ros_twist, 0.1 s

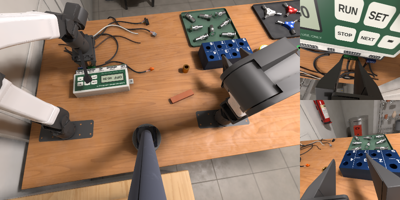R 260 -340 131, 94 32 -16, 32 -95 1, 75. L 331 217 33, 35 2 -94, -5 100 0, 30. Camera -96 -5 586, 40 -3 -92, -8 -100 0

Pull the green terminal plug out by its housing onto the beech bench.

right_twist: {linear: {x: 0.000, y: 0.000, z: 0.000}, angular: {x: 0.00, y: 0.00, z: 0.00}}
right_gripper: {position: 0.075}
left_twist: {linear: {x: 0.003, y: -0.002, z: 0.000}, angular: {x: 0.03, y: 0.00, z: -0.20}}
left_gripper: {position: 0.020}
